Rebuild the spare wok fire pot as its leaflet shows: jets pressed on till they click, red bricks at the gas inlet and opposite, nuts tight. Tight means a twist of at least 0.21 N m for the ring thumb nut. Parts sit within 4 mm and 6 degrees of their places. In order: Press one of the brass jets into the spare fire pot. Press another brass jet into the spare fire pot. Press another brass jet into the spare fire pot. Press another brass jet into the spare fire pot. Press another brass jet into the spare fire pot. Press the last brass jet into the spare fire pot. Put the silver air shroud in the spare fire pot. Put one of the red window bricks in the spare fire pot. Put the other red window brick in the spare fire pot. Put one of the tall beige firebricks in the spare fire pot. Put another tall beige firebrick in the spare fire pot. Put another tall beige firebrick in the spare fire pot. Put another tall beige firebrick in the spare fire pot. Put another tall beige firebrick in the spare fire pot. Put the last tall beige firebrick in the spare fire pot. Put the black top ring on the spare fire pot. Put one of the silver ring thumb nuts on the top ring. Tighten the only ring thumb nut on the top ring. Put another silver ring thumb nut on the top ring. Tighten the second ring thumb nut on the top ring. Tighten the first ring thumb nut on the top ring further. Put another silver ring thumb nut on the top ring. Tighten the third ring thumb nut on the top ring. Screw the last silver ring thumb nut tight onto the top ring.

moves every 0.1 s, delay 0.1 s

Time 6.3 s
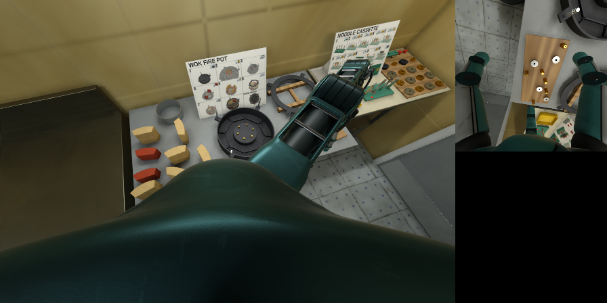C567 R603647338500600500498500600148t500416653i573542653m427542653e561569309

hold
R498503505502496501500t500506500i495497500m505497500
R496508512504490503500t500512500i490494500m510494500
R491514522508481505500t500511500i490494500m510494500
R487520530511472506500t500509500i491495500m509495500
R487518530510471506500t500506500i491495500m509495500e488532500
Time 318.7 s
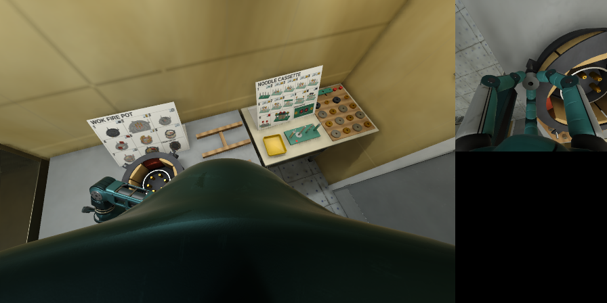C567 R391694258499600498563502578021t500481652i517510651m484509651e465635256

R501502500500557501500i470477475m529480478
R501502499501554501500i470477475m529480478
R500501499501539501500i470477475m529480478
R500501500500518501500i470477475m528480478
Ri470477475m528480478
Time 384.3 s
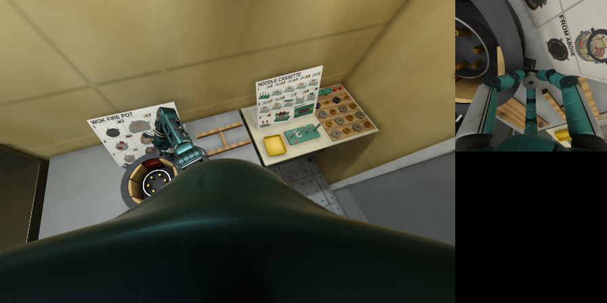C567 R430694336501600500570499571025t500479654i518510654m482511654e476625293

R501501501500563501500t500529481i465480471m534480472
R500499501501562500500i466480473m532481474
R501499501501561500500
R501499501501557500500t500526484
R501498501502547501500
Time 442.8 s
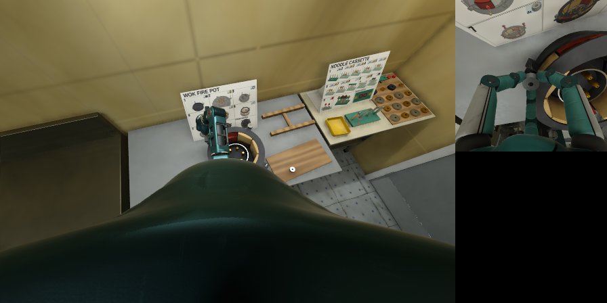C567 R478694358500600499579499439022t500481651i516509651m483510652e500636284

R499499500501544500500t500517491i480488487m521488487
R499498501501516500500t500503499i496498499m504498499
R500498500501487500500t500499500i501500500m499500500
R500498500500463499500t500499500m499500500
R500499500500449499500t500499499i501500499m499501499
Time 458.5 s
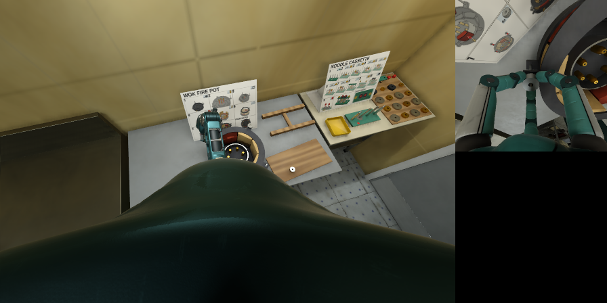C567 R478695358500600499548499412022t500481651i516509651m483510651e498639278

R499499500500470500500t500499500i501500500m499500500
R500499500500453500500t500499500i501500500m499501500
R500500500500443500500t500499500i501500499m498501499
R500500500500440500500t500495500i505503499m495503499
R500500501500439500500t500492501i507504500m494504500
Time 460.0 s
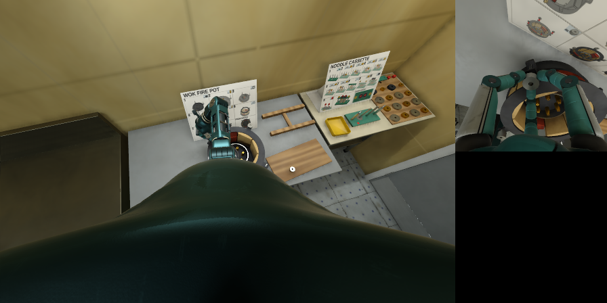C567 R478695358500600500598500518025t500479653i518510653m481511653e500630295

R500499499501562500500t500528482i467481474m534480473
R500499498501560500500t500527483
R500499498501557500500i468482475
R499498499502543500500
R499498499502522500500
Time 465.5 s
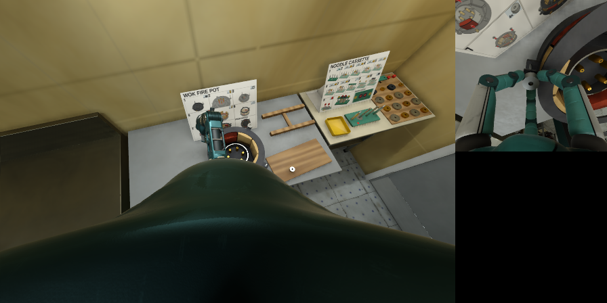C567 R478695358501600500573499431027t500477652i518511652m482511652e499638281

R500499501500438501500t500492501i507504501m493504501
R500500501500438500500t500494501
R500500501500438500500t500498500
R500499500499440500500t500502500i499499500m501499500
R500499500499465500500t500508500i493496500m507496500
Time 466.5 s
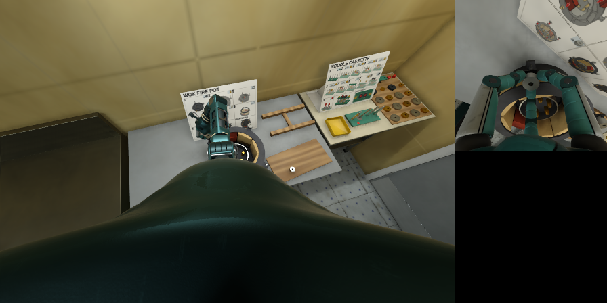C567 R477695358500600500596500529026t500479653i518510653m481511654e500627298

R499500500501562500500t500528483i468481475m533481474
R500499500501562500500m532482476
R500498500501559500500
R500499500501556500500
R500498501501543500500
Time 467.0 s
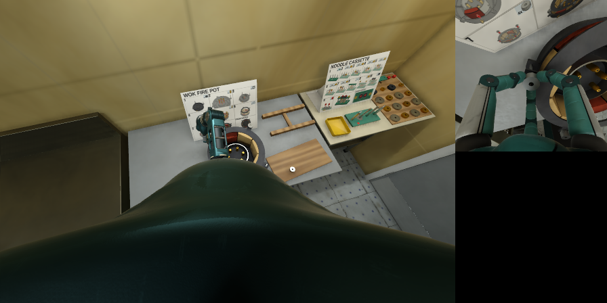C567 R478695358500600499569499428022t500481651i517510651m484509651e499638280

R500498501501521500500
R500498501501506500500t500523487i471482479m529483479
Rt500518491i476485484m523486485
Rt500521489i473483481m527485482
Rt500524486i470481477m530483478
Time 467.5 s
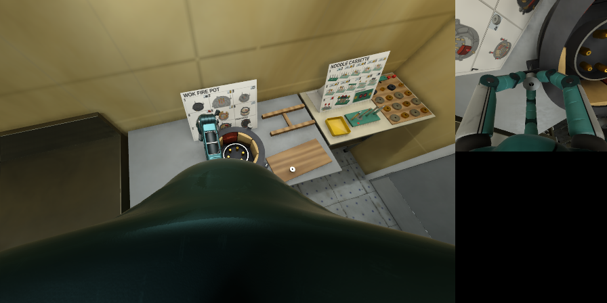C567 R478695358500600500536500407022t500481651i517510651m484509651e498639277

Rt500525485i468481476m531482476
R500498501500495500500t500513493i482489490m517490490
R500498501500488500500t500499500i500500501m500500501
R501498500499475500500t500499500i501500500m499500500
R501499500499459500500t500499500i501501500m499501500
R501501500499447500500t500499500i501501499m499500499
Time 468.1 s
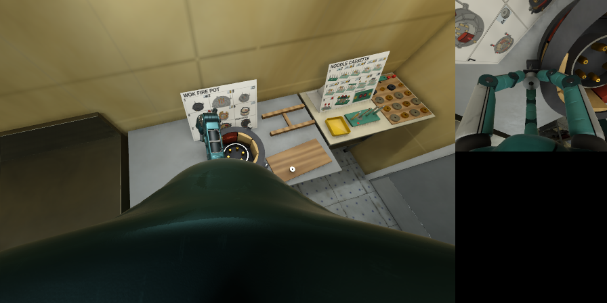C567 R478695358500600500558500418026t500479651i519511652m481511652e498639278

R500501500500440501500t500498500i502501499m499501499
R499500500500438501500t500493500i505503500m494503500
R500500500499437501500t500492501i505503501
R500500500499438501500t500495501i505503501m495503501
R499499500499438501500
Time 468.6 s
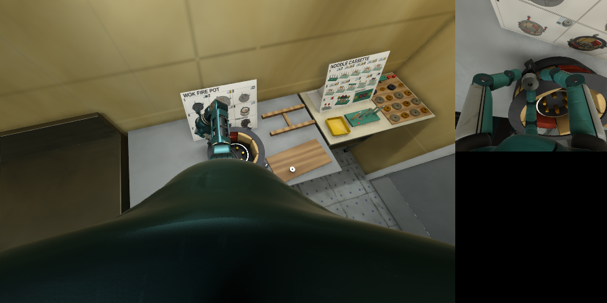C567 R478695358501600501600499500037t500472651i523513651m477513652e500631292

R498499499499450501500t500503501i497498501m503498501
R499498498498480501500t500509500i491495500m509495500
R500499498499512500500t500512500i490494500m510494500
R501500499500540499500t500512500i490494500m510494500
R500500499500555500500t500504498i495497497m507496496
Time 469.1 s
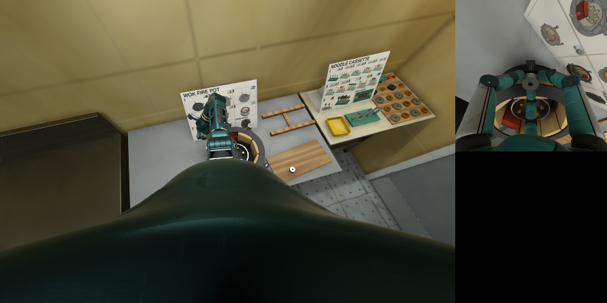C567 R478695358500600500588500547026t500479653i517510653m481511653e499622303

R500501499500561500500t500515491i482489487m521488486
R500502500500562500500t500525483i469482475m532481474
R500500500500562500500t500527483i467481473m533481473
R500499500501561501500i468481474m532481474
R500499500502558500500t500525485m532482475
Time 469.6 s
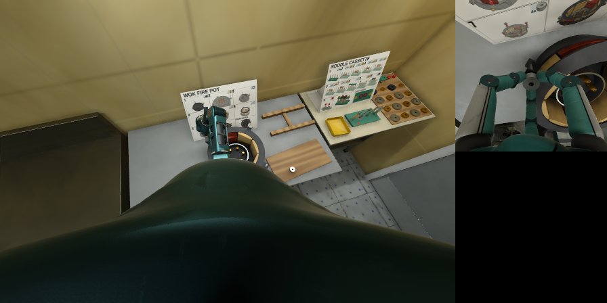C567 R478695358501600498583499444022t500481651i517510651m484509651e500635285

R500499500502550500500t500519490i474485483m525485483
R500498500501524500500t500507497i490494495m509495495
R500499500500496500500t500499500i500500501m499500500
R500499500500470500500t500499500i501500500
R501499500500453500500t500498500i501501500m499500500
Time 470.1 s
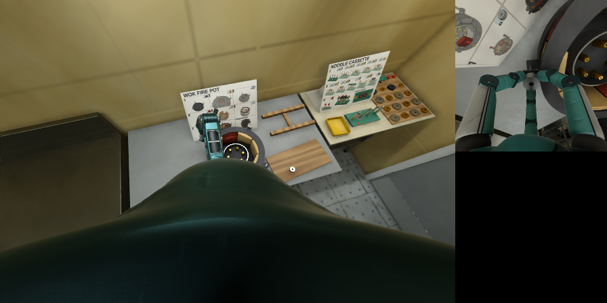C567 R478695358500600500552500414025t500479651i518510652m482511652e498639278

R501500500500443500500i501501499m499501499
R500500501499439501500t500494500i505503500m495503500
R499501500499438501500t500492500i506504500m494504500
R499500500499438501500t500493501m495503501
R500500500499438500500t500497501
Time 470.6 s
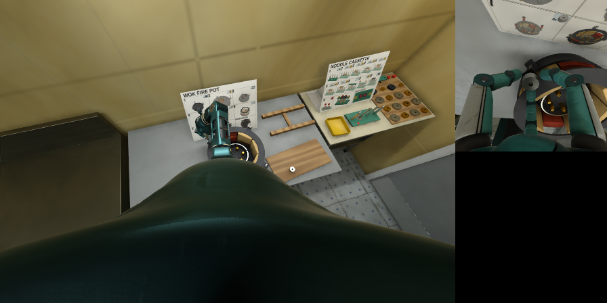C567 R478695358501600500600499500039t500471652i523514652m476514652e500632291

R500499500499441500500t500500501i500500501m500500501
R499499499499465501500t500507500i494497500m506497500
R499499499499496501500t500512500i490494500m510494500
R500500500500528500500t500513500i490494500m511494500
R501500500500549499500t500507499i495497499m505497499
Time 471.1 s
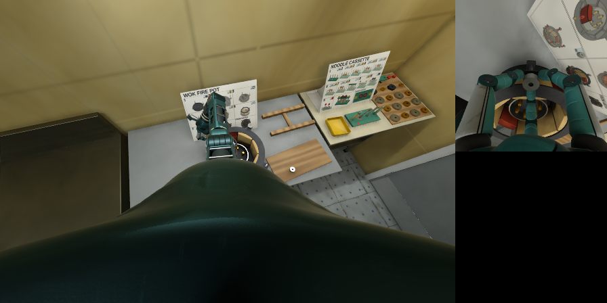C567 R478695358500600500584500554027t500478653i518511652m481511653e498621304

R501500499500559500500t500509494i489494493m514492491
R501500499500562500500t500520487i476486482m527484480
R500500500501563500500t500528482i467481473m534480472
R500499500501562500500i468481475m533481474
R500498499501560500500t500526484
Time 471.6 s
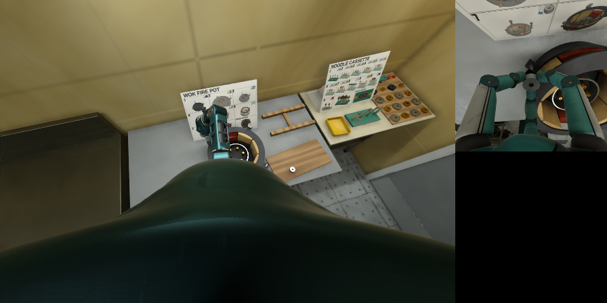C567 R478696358501600499588499453022t500481651i516509651m483510652e500635286

R500498499501556500500
R500498500502539500500t500514493i483490490m518489489
R500498500502511500500t500500501i499500500m501500500
R500498499501481500500t500499500i501500500m499500500
R500499499500459500500t500499500i501500500m499501500
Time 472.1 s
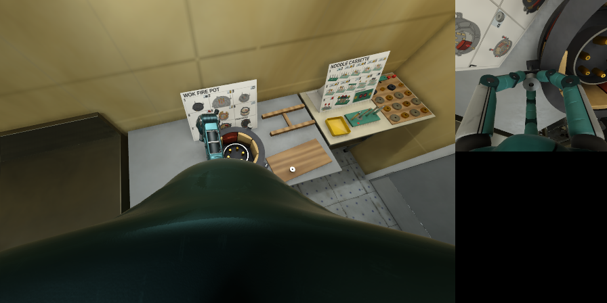C567 R478696358500600500544500410024t500480651i517510651m482510652e498639277

R501500500500447500500t500499499i501500499m499501499
R501500501500442500500t500498499i501501499m498501499
R500500501500439500500t500493500i506503500m494504500
R499500501500438500500t500491501i506504501
R500499501500438500500t500495501m495503501
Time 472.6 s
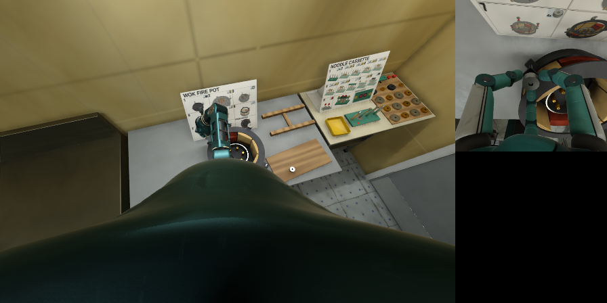C567 R478695358501600500598499479032t500475651i520512651m479512651e500633288

R500499501499439500500
R500499500499451501500t500504500i497498500m503498500
R500499499499480501500t500510500i491495500m509495500
R500500499499513500500t500511500i490494500m510494500
R501500500500540499500t500512500i490494500m510494500
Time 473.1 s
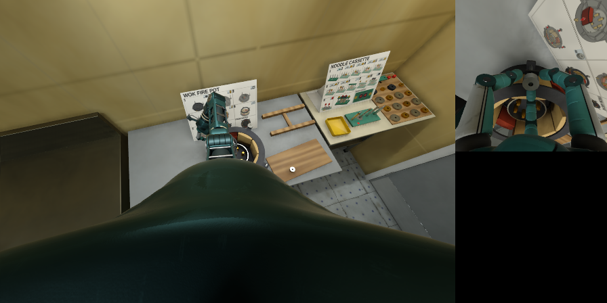C567 R478695358500600500582500558030t500476652i520511652m480512652e498621305

R501500500500555499500t500503498i495497497m506496497
R501500499500561500500t500514491i482490487m520488486
R500501499500562500500t500525484i470483476m532482475
R500500499501562500500t500527483i468482474m533481473
R500499499501561500500i469482476
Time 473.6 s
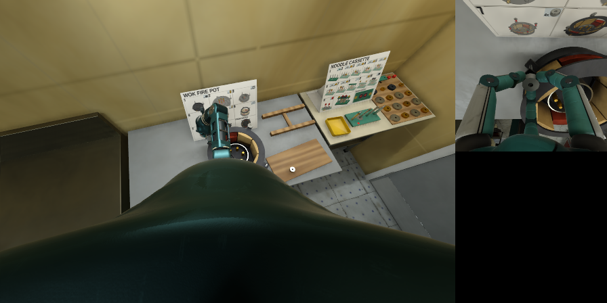C567 R478696358501600498593499463022t500480651i516509651m483510652e500633288

R500498499501558500500t500525485
R499498499502552500500
R499498500502533500500
hold
R499498500
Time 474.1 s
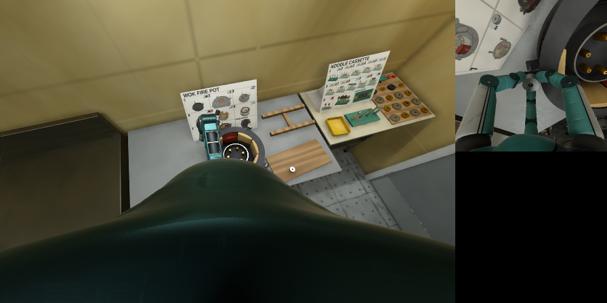C567 R478696358499600499537500407021t500481651i516509651m483510652e498639277

R499498500501500499500t500520490i475486483m527484481
Rt500518491i477487485m525485483
Rt500521489i474485482m529483479
R499498500500499500500t500517491i478487486m524486484
R499498500500492500500t500506497i492495496m509495496
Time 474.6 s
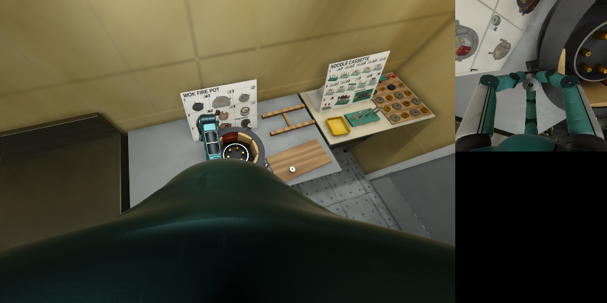C567 R478696358500600500537500407022t500481651i516509651m483510652e497639277

R499498500500483500500t500499500i501500500m499500500
R499499499500467500500t500499500
R500499499500453500500t500499500i501500500m499501500
R500500500500444500500t500499500i501500500m498501500
R501500501500440500500t500494500i505503500m494504500
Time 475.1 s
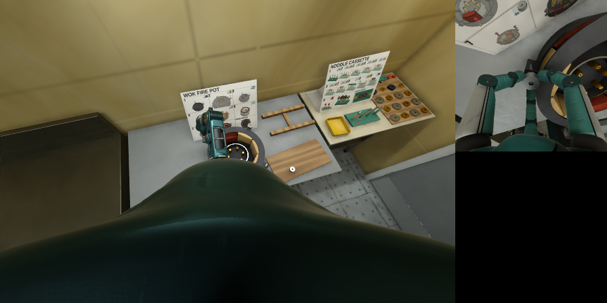C567 R478695358501600500580500439027t500478651i519511652m481511652e499638281

R500500501500439500500t500493500i506504500
R500500501499438501500t500495501i506503500
R500500501499438500500m498501500
R500499501499441500500i500500501m501500501
R500499499499465500500t500506500i494496500m506497500
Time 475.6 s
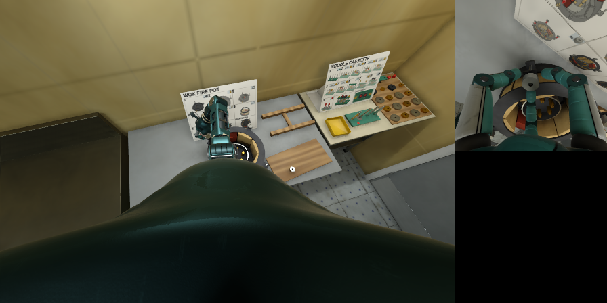C567 R477695358500600501590499544041t500471652i526515652m475514652e500626299

R500499499499497500500t500511500i490494500m510494500
R501501499500528500500t500512500i490494500m511494500
R501500500500549500500t500506500i494497500m505497500
R501500499500559500500t500509495i488493493m514492492
R501501499500562500500t500520488i475486482m527484480
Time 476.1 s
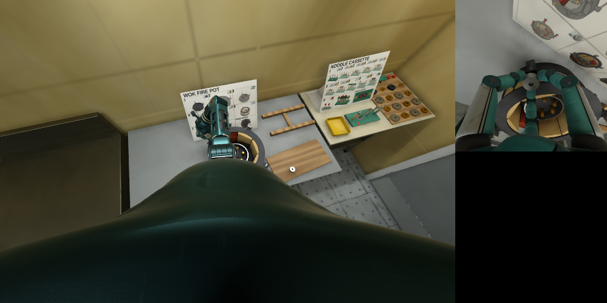C567 R477695358500600500598500518025t500479653i518510653m482511654e500626299

R500501499500562500500t500528481i467481472m535480470
R500499499501562500500t500527483i468482474m534481472
R500499499501560500500t500525484i469482475
R500499498501557500500i469482476
R499498499502539500500t500513493i483490490m519489489
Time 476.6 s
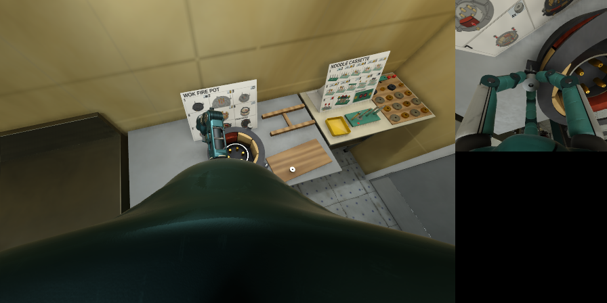C567 R478696358500600499562499422021t500481651i516509651m483510652e499637281

R499498499502511500500t500501500i499500500m500500501
R499498499501482499500t500499500i501500500m499500500
R500499499500460499500t500499500i501500500m499501500
R500500500500447500500t500499499i501500499m499501499
R500500500500441501500t500499499i501501499m498501499
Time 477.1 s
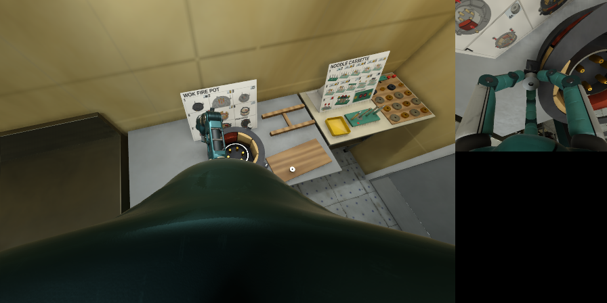C567 R478695358501600500573499432027t500478652i518511652m481511653e499638280

R500499501500439501500t500493500i506504500m493504500
R500499502500439500500t500492501i507504500
R500500502500439500500t500495501i506504501
R500500501500438500500i503502501
R499499500499450500500t500504501i497498501m504498500
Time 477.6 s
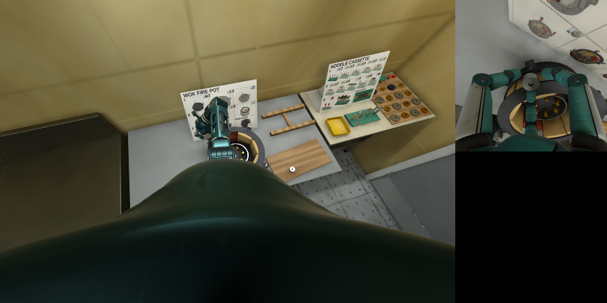C567 R477696358500600500594500533043t500470652i526515652m474515652e500628297

R500499499499480500500t500509500i491495500m509495500
R501499500499513500500t500512500i490494500m510494500
R501500499500540500500t500512500i489494500m511494500
R501500500500555500500t500505498i493496497m507496497
R501501499500561500500t500516491i480489487m522488486
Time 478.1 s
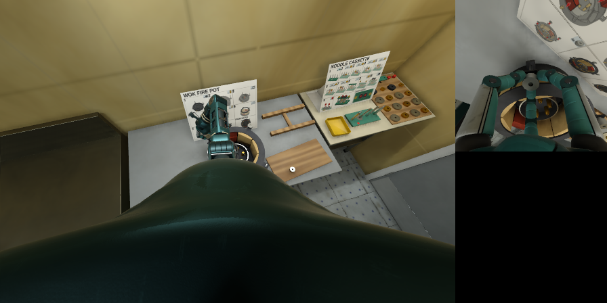C567 R477695358500600500596500529024t500480654i518510654m482511654e499625301

R500501499500563500500t500526482i469482474m533481473
R500500499501563500500t500529482i467481473m534480472
R500499499501561500500t500527483
R500499498501558500500i469482475
R499499499501552500500m534480472
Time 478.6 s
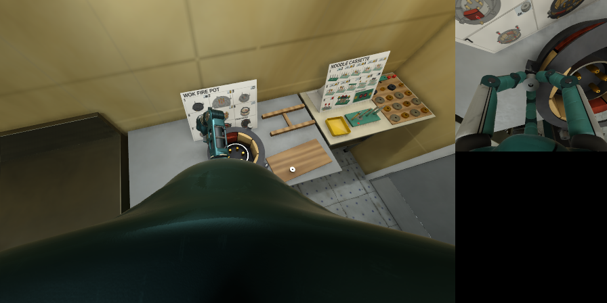C567 R478696358500600499570499428021t500481651i516509651m483510652e500637281

R499498499501533500500
hold
R499498501501503499500m532481474
hold
hold
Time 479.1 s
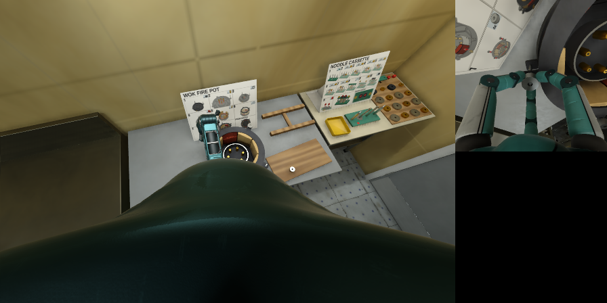C567 R478696358500600499538500407021t500480652i516509651m484509651e498639277

R499498502501500500500t500522488i476486483m525485482
R499498502501498500500t500508497i491495496m509494496
R499498501500497500500t500499500i500500501m499500500
R499499502500494500500t500499500i501500500
R499500501500477500500t500499499i501500499m499501499
R500500501500458499500t500498500i501500499m499501500
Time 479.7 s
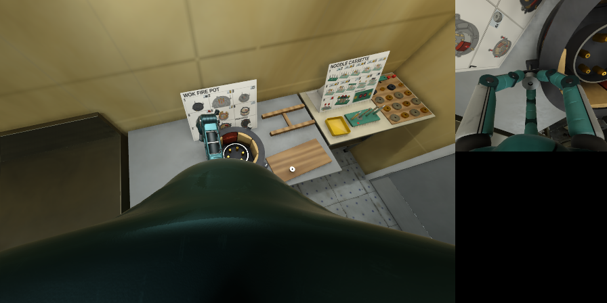C567 R477696358500600500543500410026t500478652i518511652m482510652e498639277

R500500501500446500500t500494500i504502499m494503500
R500500501500446500500t500498501i502501501m498501501
R500499501500465501500t500510496i488493495m512493494
Rt500523490i473485485m527484484
R501500499500500500500t500501501i502501501m498501501
